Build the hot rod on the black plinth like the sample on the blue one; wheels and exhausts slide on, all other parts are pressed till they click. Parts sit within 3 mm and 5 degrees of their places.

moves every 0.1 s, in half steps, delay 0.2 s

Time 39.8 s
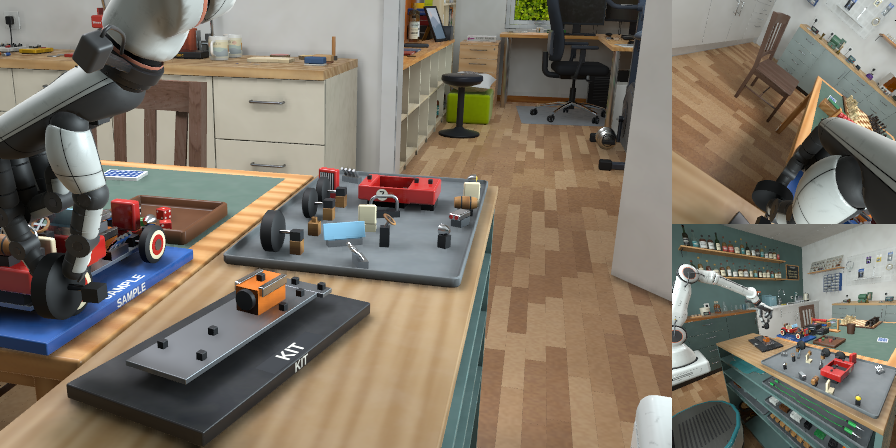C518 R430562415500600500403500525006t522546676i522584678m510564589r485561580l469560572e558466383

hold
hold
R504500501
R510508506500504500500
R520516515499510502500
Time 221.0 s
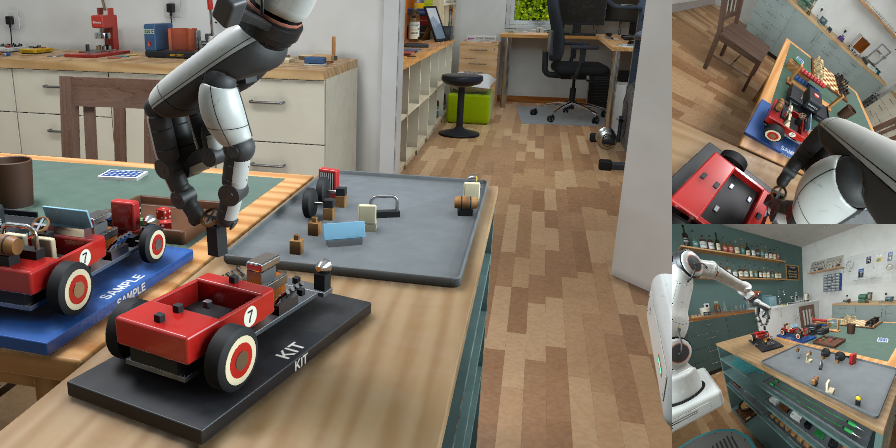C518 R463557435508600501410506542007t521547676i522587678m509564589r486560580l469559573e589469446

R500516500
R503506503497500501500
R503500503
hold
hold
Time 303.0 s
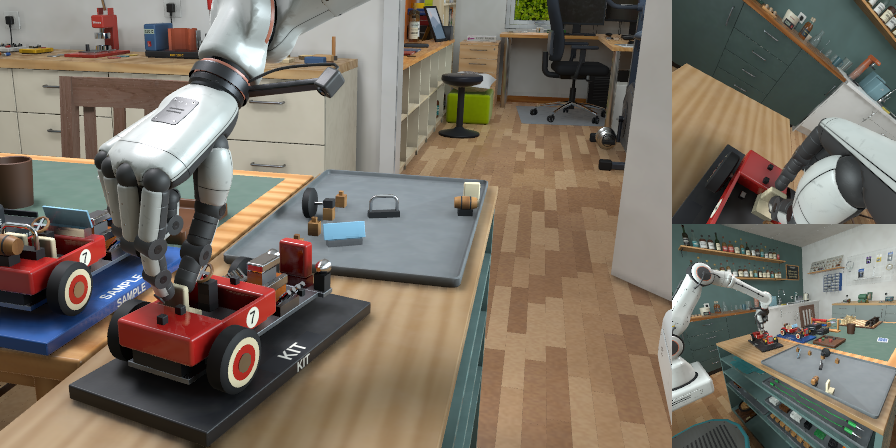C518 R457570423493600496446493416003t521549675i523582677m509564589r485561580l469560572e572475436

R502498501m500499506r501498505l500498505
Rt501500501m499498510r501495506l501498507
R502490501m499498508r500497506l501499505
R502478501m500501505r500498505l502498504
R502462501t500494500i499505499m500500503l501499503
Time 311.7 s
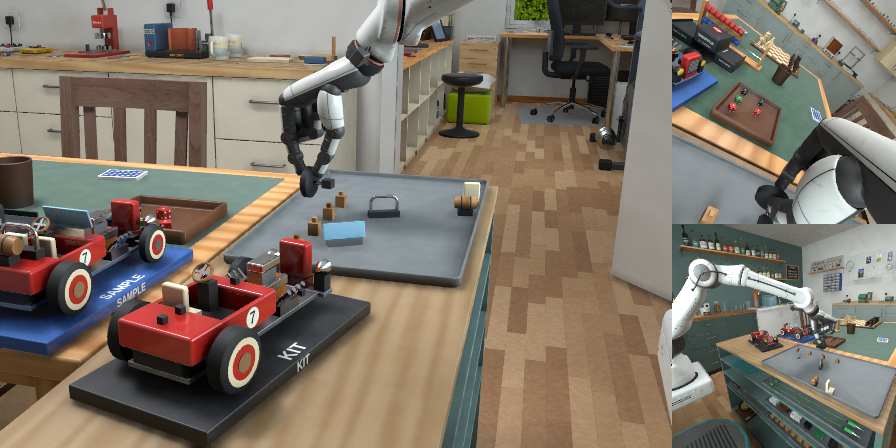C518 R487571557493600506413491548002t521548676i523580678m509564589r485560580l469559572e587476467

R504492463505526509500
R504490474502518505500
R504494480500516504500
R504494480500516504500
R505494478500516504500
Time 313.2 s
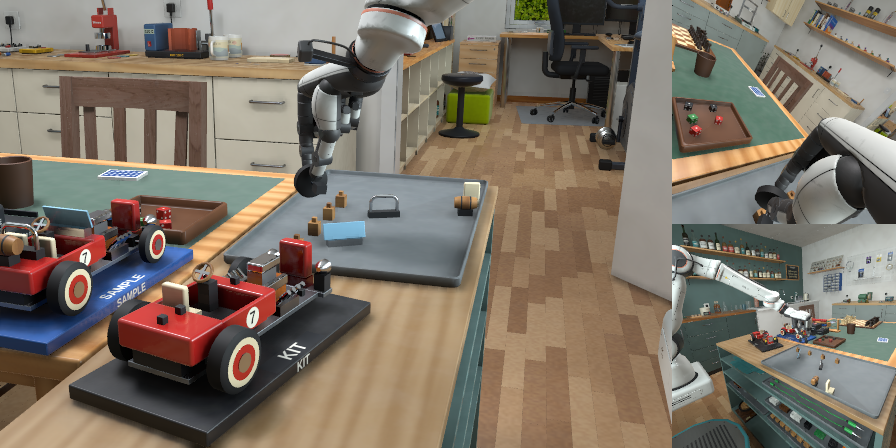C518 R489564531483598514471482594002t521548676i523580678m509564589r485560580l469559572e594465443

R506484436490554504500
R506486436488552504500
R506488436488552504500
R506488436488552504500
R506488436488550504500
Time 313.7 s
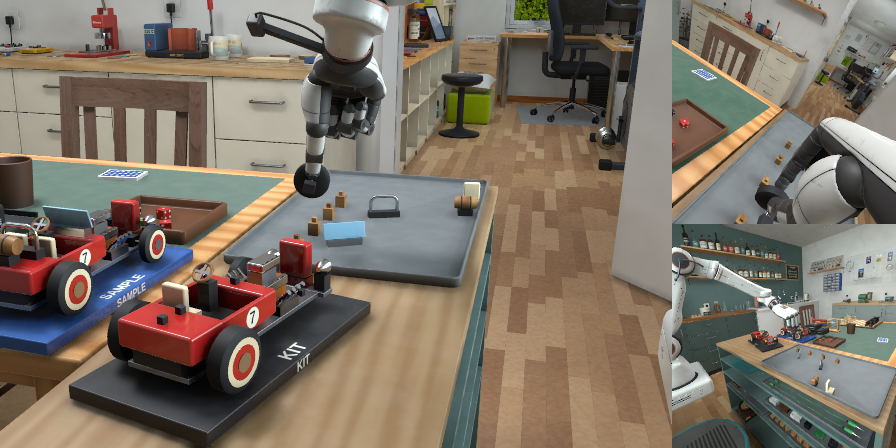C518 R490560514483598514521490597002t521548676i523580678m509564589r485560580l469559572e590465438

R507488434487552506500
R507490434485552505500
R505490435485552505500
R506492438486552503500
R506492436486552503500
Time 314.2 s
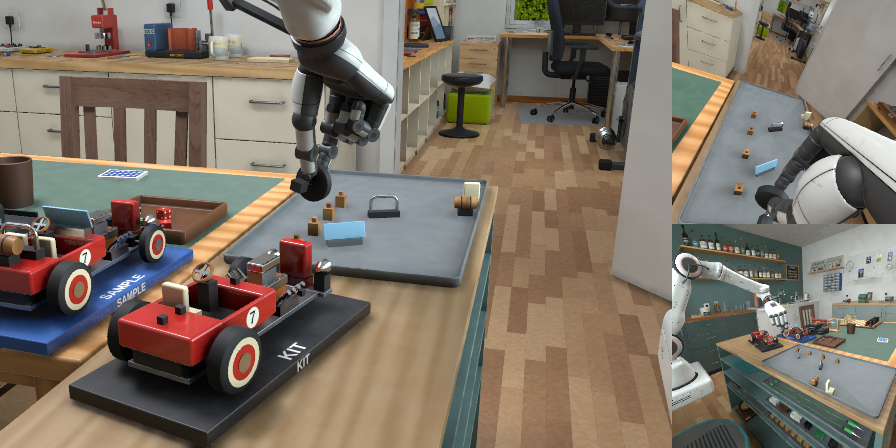C518 R492556497483598513565501576002t521548676i523580678m509564589r485560580l469559572e582468436

R506492436483552504500
R506492436483552504500
R506492438484550502500
R506492436484552502500
R506492436483552504500
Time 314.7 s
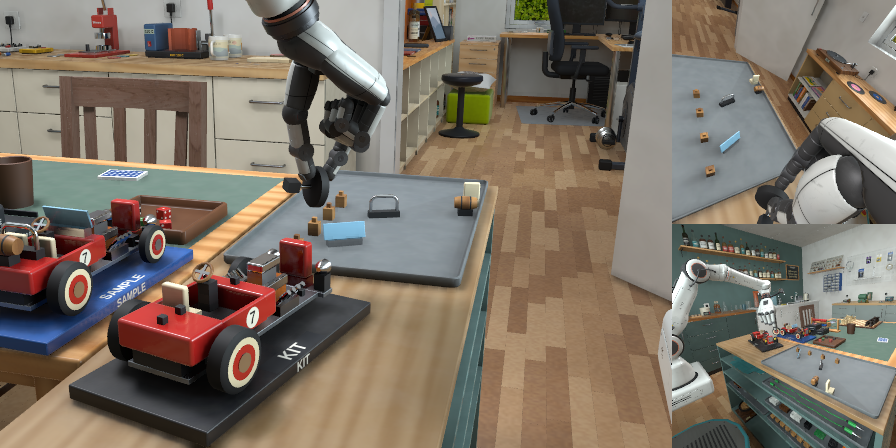C518 R493554482484598511591510540002t521548676i523580678m509564589r485560580l469559572e576472436

R506494438484552502500
R504498437483552493500
R502504436482552486500
R501510438483552484500
R503520445484548485500
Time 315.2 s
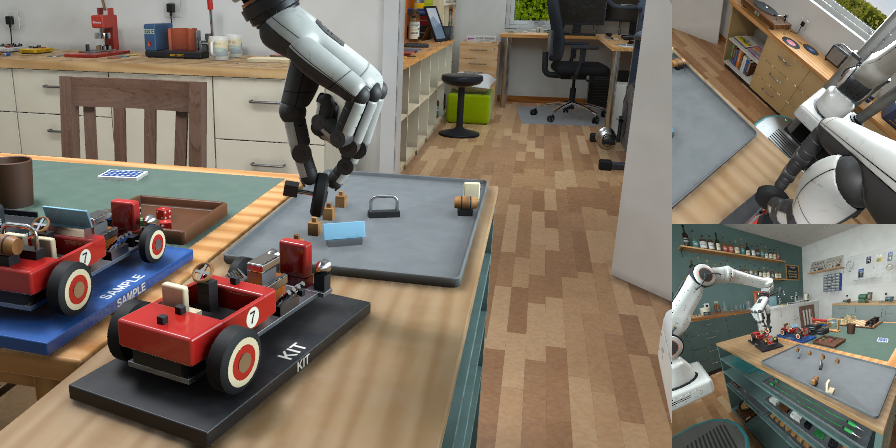C518 R495553463492599506599509486002t521548676i523580678m509564589r485560580l469559572e567478437

R502544453487540488500
R502564464491530490500
R502570475494520493500
R502562484494512498500
R501548492
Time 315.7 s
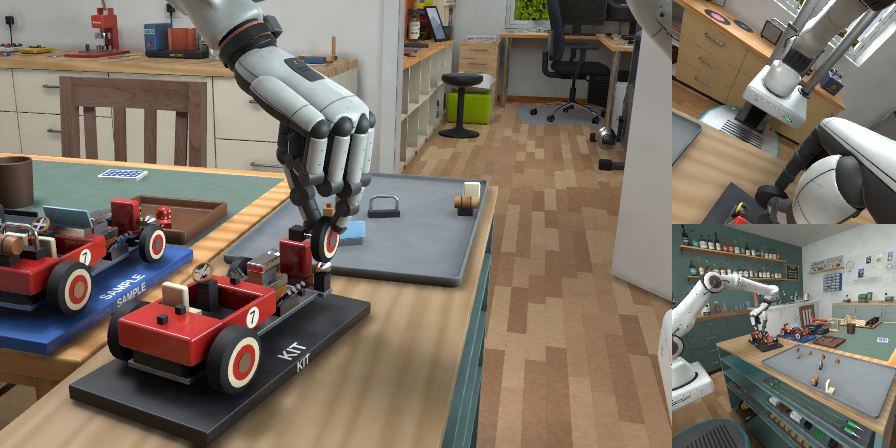C518 R496564452504600500589497454002t521548676i523580678m509564589r485560580l469559572e561483439

R501536498
R502522501
R502512501
hold
hold
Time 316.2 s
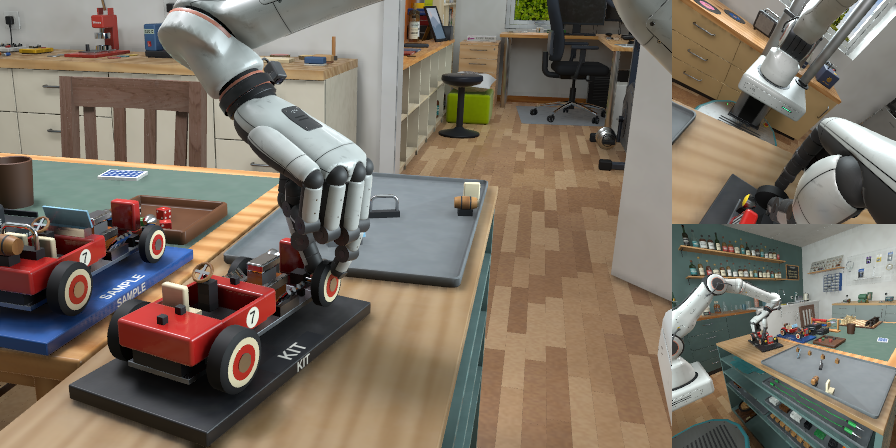C518 R496575450504600498587496451002t521548676i523580678m509564589r485560580l469559572e559486440

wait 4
R504498501
hold
R502498501
Rt503514496i502486495r500501499
hold
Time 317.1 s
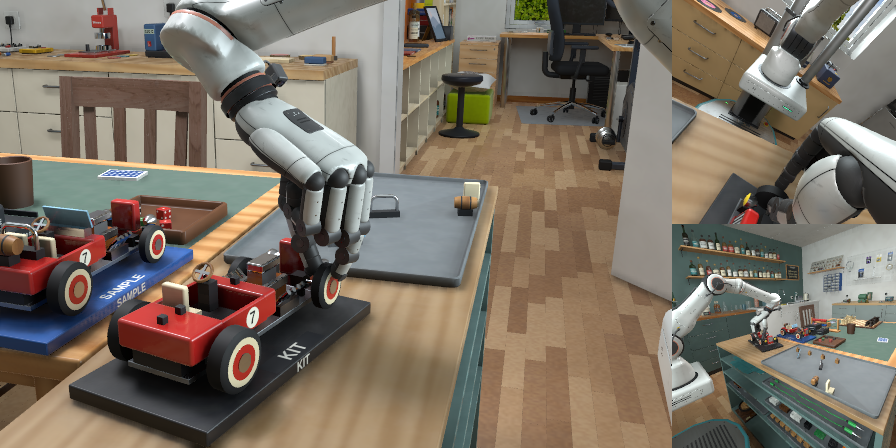C518 R496575450504600498587496452002t521548676i523580678m509564589r485560580l469559572e559486440

R504500501500502500500
R504504501499504502500
R504508501
R504508501
R502508501
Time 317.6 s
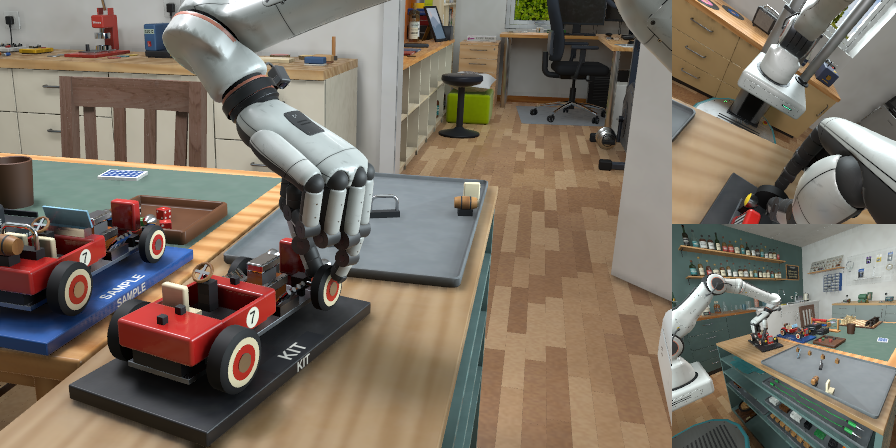C518 R496577451503600498587496450002t522548676i523580678m509564589r486561580l469559572e559486441

R502508501
R502506501
R501506503
hold
hold
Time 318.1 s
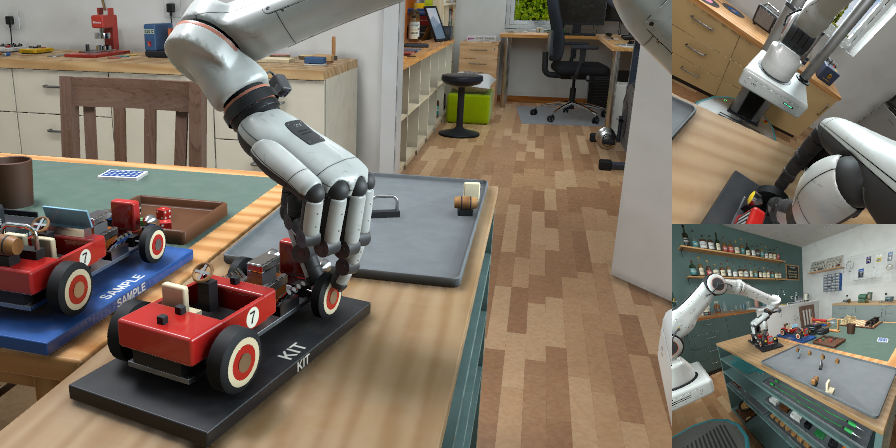C518 R496579451503600498587496450002t522548676i523580678m509564589r486561580l469559572e559486441

hold
R502500501t502512497i502487496
Rt501505499i501494498
Rt500499500i500501500
Rt500499500
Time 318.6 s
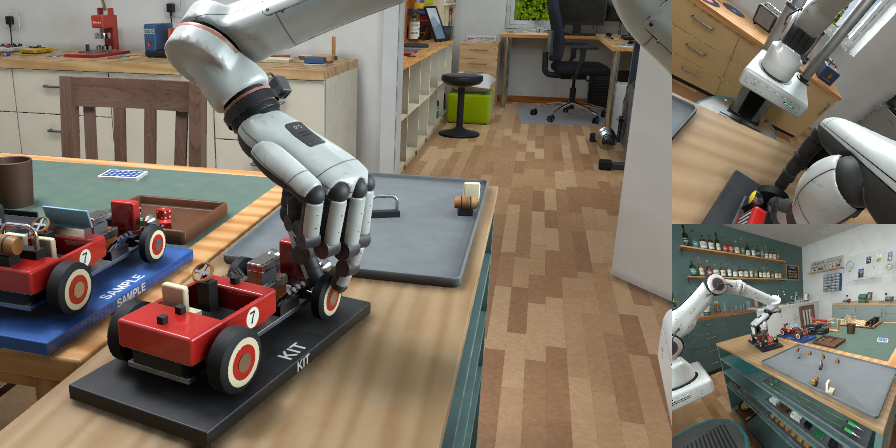C518 R496579451503600498587496450004t521547676i523582679m509564589r486561580l469559572e559486441

Rt500498500i500501500
Rt500498500i499502500
Rt500496500i499504500
Rt500495500i499509499m500498507r500500504l501498505
Rt500497500i499507499m500499506r500498505l500498504
Rm500499511r500497510l501497508
Rm499500506l500499505
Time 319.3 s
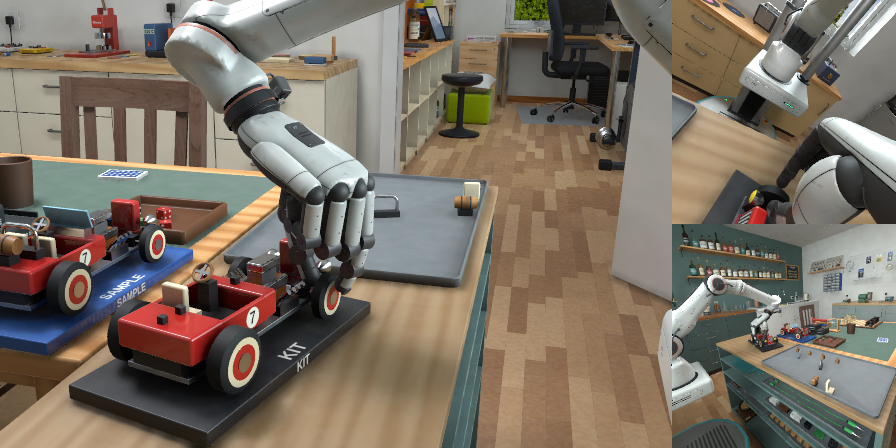C518 R496579451503600498587496450011t521544676i522589678m509562594r486560583l469557576e559486441

Rt500498501m499501505r500500505l500500504
Rt500497501m499500503r500500503l501500502
R502488501m500500503r500500503l501499503
R502476501t501494500i500501500m500500503l501500502
R502460501t500490500i500507500m500500503r500499502l501500502
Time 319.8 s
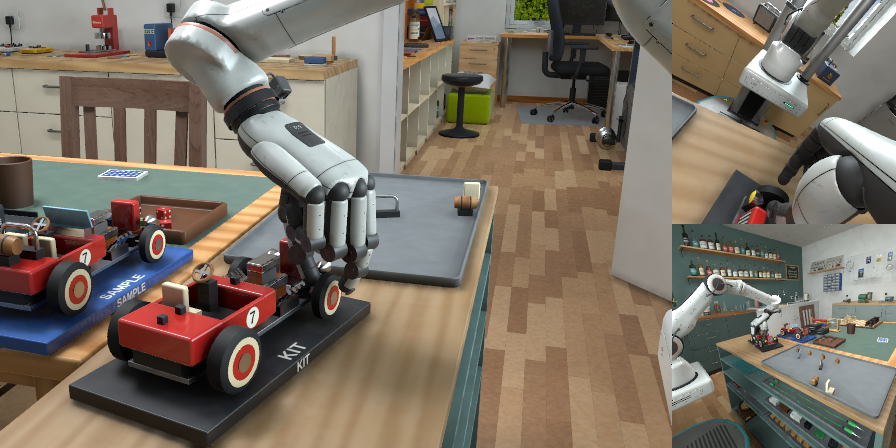C518 R496578451503600498587496450013t521542677i521591678m509562602r486558592l470556582e559486441

R502448501t500488500i500512501m499500503
R502444501t500485500i500516500
R502452501t500484500i500517500
R501464509499498497500t500485500i499516500m501500500
R502474522501494498500m501500500
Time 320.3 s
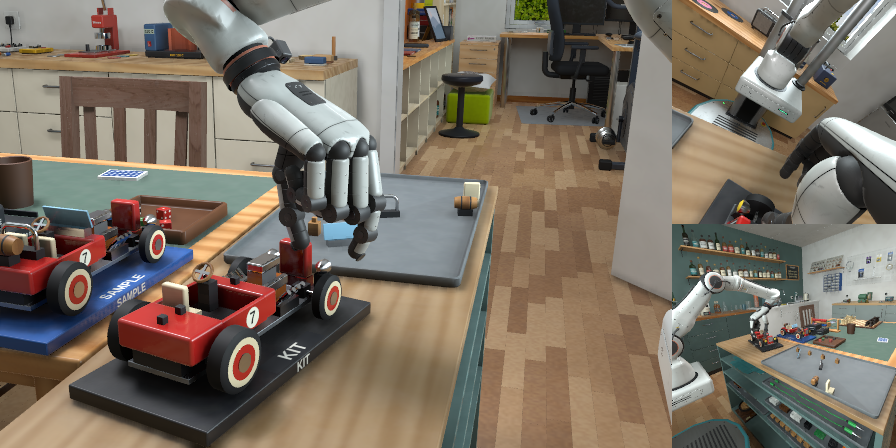C518 R496566451502600498587497450040t521524677i522609678m508562606r486557594l470556584e562484440

R505486547500486500500
R509492575500478500500
R509498601502470501500
R510500614502466501500
R511508623502464501500
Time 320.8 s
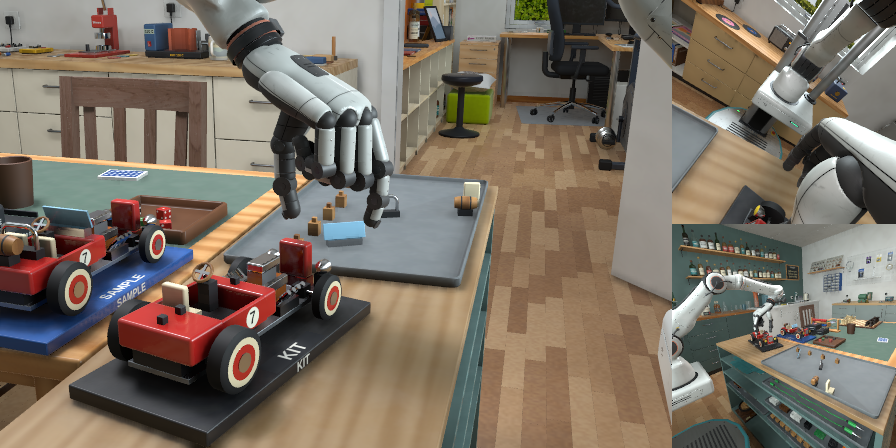C518 R497562467503600498594497465055t521514677i521619678m509562606r486557594l470556584e560486445

R510516625504464501500
R509522622504464501500
R511524623504464501500
R510526625503462503500
R510528620503464503500
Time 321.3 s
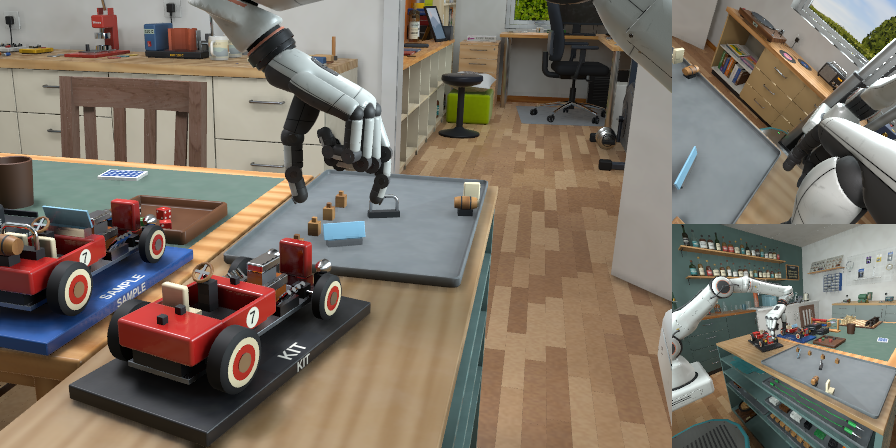C518 R499566500502600498600498498055t521514677i521619678m509562606r486557594l470556584e559491454

R507532606505468504500
R505534584503474503500
R504528560504482501500
R503518536504490501500
R500508517504494501500
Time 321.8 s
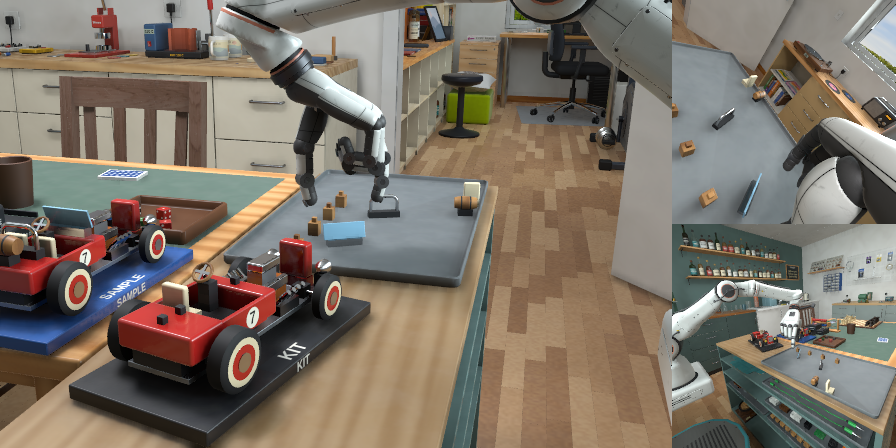C518 R501575526501600498597499524055t521514677i521619678m509562606r486557594l470556584e558496462

hold
R500500500
hold
hold
R503506499501500503500
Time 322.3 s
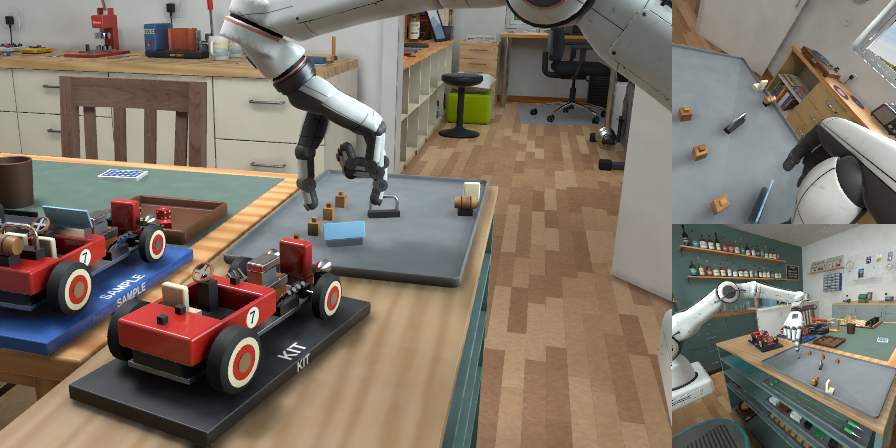C518 R501576528501600500596499527055t521514677i521619678m509562606r486557594l470556584e558497463

R504518500503500503500
R504524500
R503526499
R503528499
R501526498
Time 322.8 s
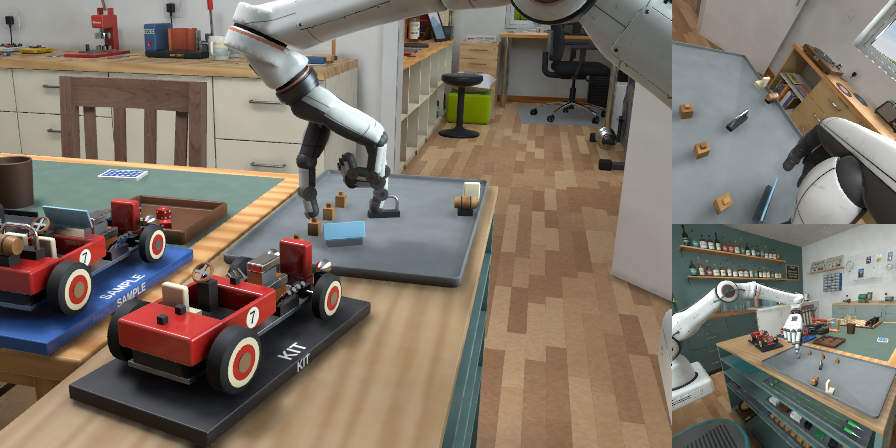C518 R502582529499600501596500527055t521514677i521619678m509562606r486557594l470556584e559496463

R501522498
R502520501
R503514499
R503510499
hold
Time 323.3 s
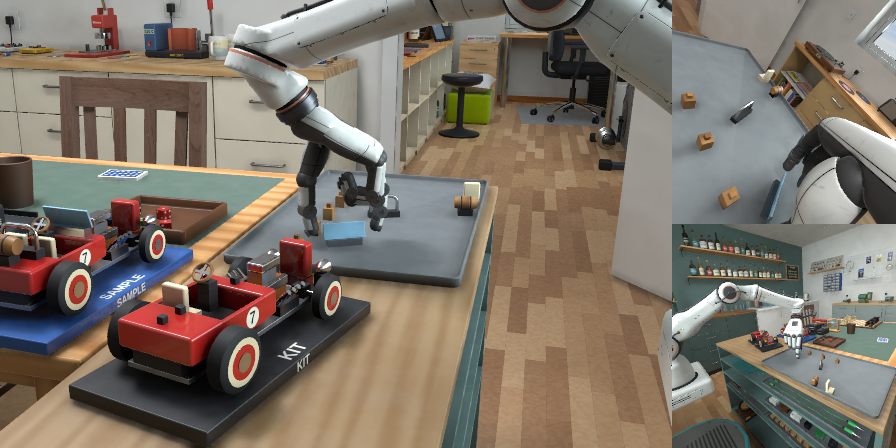C518 R502588529500600501596500527055t521514677i521619678m509562606r486557594l470556584e558498463

hold
Rt500504500
Rt500508500i500496500
hold
hold
Rt500503500i500495500
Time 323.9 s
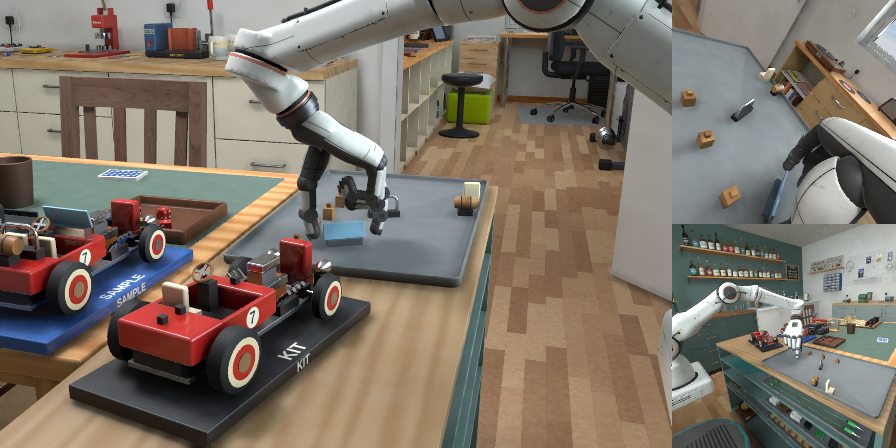C518 R502589529499600501596500527049t521519677i521617678m509562606r486557594l470556584e558498463

Rt500503500
Rt500503500i500495500
Rt500504500i500494500
Rt500500499i500498500
Rt500505499i501494499m500500498r500500499l500500499
Rt501511498i502490498m500499495r500500496l500500496
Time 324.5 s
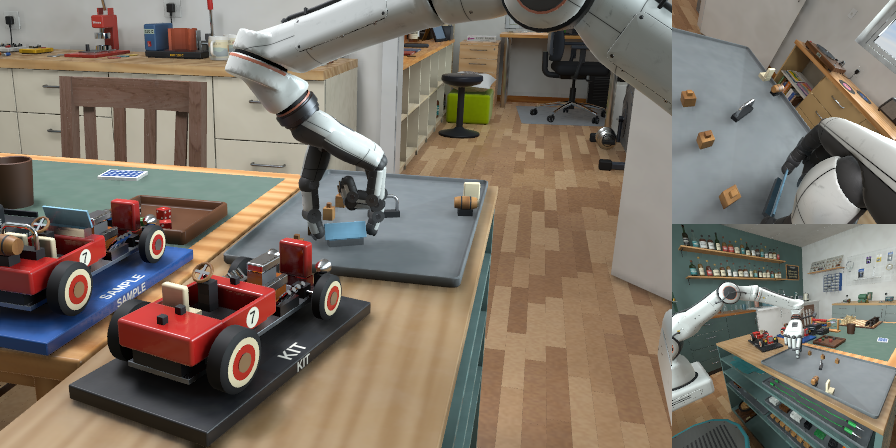C518 R502589529499600501596500527041t521524677i521610679m509562606r486557594l470556584e558498463

Rt501515498i502487498l501500496
Rm500500495r500500496l501501496
R501496498t501515498i501486498m500500495r500500496l501501496
R501490498r500500496
R502482501m500500496r500501496l500501497
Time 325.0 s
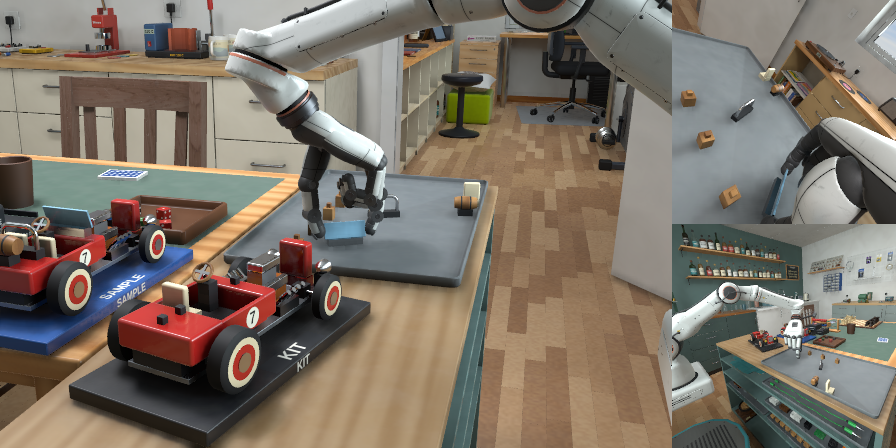C518 R502589529499600501596500527039t521525676i522609678m509562599r486557589l470556580e558498463

R502476501m500500496r500501496l500501497
R503472499
R501470498m500500496r500501496l500501497
R500476500
Rm500501497r499502498l500501498
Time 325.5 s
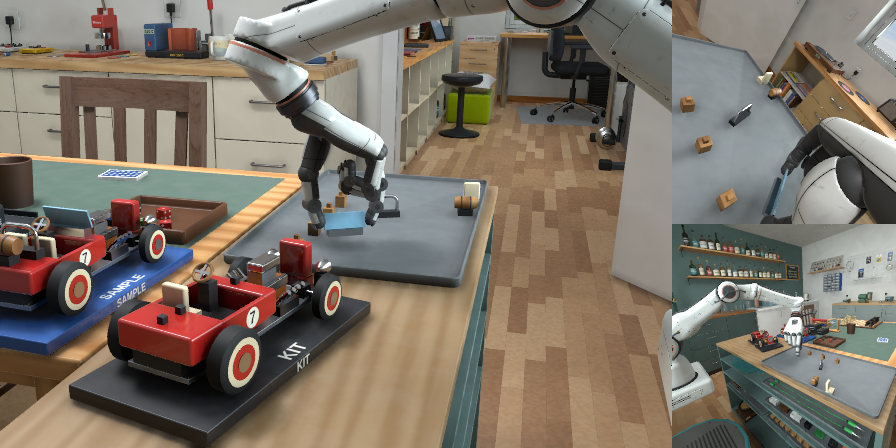C518 R502583528499600501596500527039t522525676i522609678m509561593r486557583l470558575e559496463

R503498499
Rm500502499r499502499l500501499
hold
R500488494500496500500m500501499r500502499
R497476486500490500500
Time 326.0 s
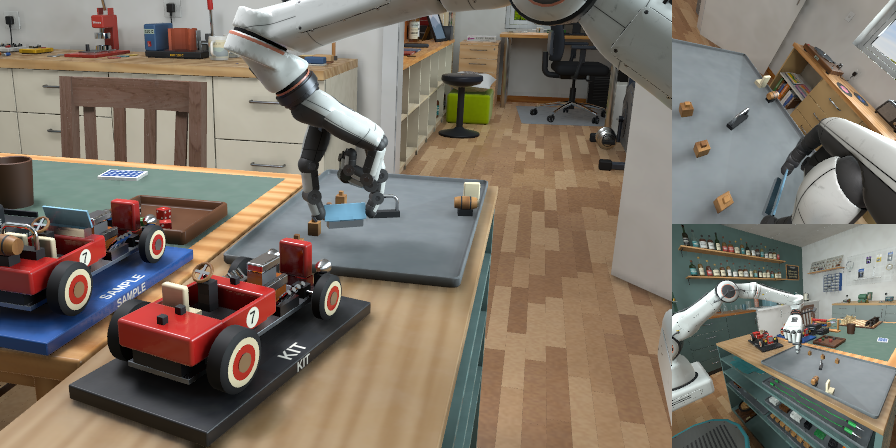C518 R502581528499600501596500527040t522525676i522609678m509563589r486560580l469559572e559496462

R492466471499480502500
R487466456500468500500
R483466441500458500500
R480468432500452500500
R480466427500448500500
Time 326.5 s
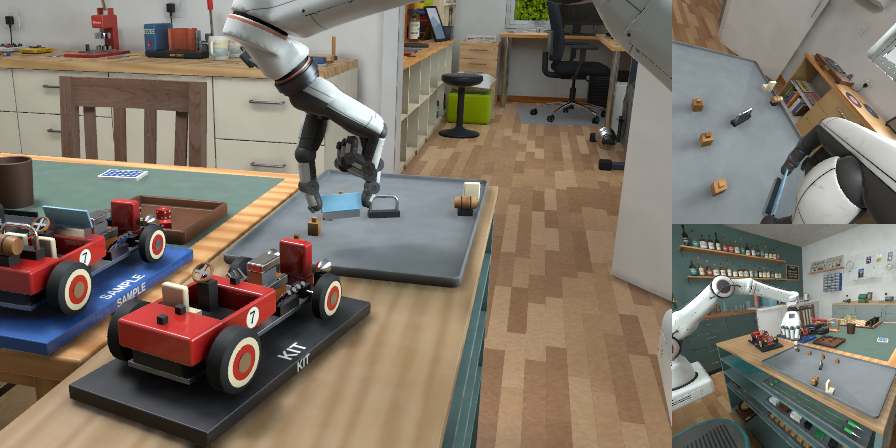C518 R500575523499600500591501542040t522525676i522609678m509564589r486561580l469560572e562489457

R479466429500448500500
R479468429500448500500
R479470429500448500500
R479470429498450499500
R479470429498450499500
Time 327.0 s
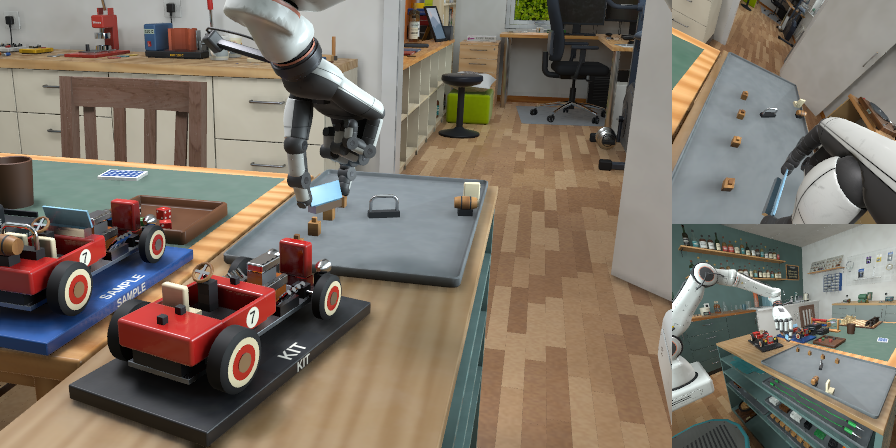C518 R493567503499600500561500580040t522525676i522609678m509564589r486561580l469560572e573475442

R476472430499448502500
R477472428499448502500
R479480429497448501500
R479492429497448501500
R478498431497448501500
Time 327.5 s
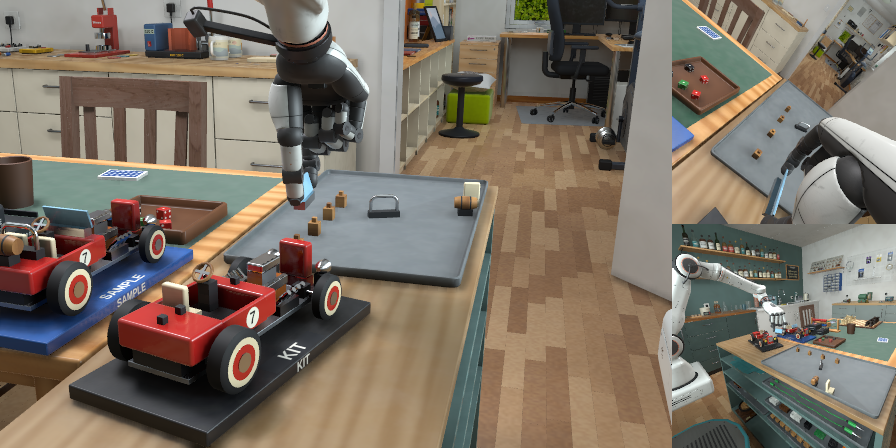C518 R486559482501600500510500599040t522525676i522609678m509564589r486561580l469560572e587466431

R478500431499448502500
R479502429499448502500
R479502429497448501500
R479502429497448501500
R478504431497448501500t502515498i500487498
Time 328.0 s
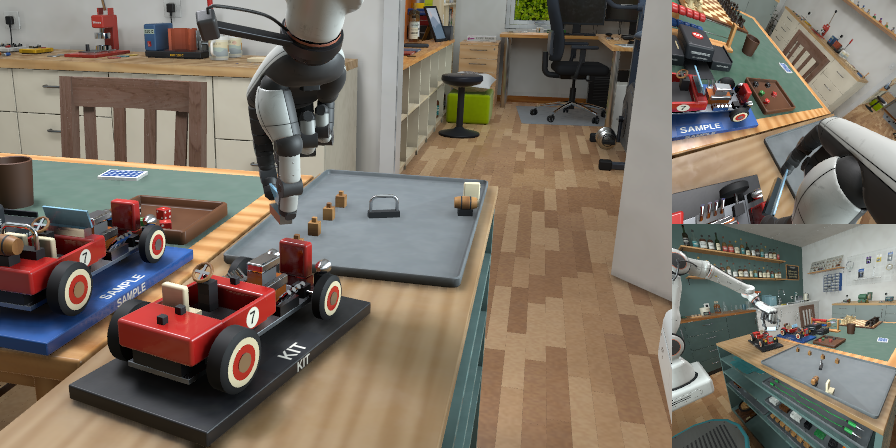C518 R479559462502600500461501592040t522525676i522609678m509564589r486561580l469560572e595463427

R478506431497448501500
R477506433497450501500
R482510443497456501500
R486516454497464503500
R491518468497476503500
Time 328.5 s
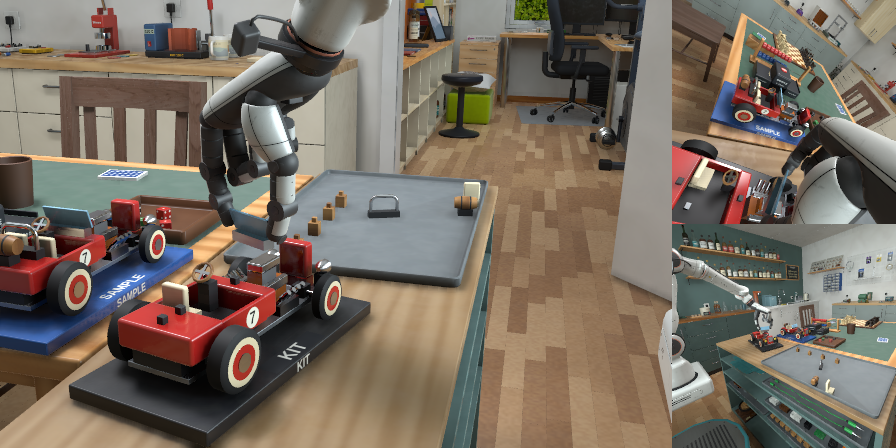C518 R473561443503600501422501563040t522525676i520609678m509564589r486561580l469560572e598462426

R494516483497486501500
R497508492497494501500
hold
hold
hold
